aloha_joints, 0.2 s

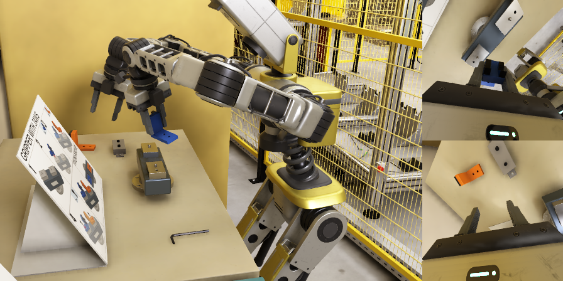R joints 106 47 -91 99 -95 95 -12, 505 -237 159, 27 -13 -95, -85 43 -30, 60. L joints 116 18 -98 88 -51 90 5, 389 12 191, -22 -12 -97, -86 -44 26, 36. Torso joints 359. Base. Camera 607 1196 611, -28 -89 -36, -96 29 3
[2.018, 0.323, -1.703, 1.531, -0.892, 1.572, 0.095, 0.32, 1.843, 0.814, -1.589, 1.723, -1.660, 1.653, -0.211, 0.55, 0.359, 0.000, 0.000, 0.000]

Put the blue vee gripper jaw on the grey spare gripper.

[2.006, 0.290, -1.706, 1.622, -1.080, 1.554, -0.167, 0.00, 1.791, 0.754, -1.621, 1.446, -1.635, 1.692, 0.027, 0.55, 0.359, 0.000, 0.000, 0.000]
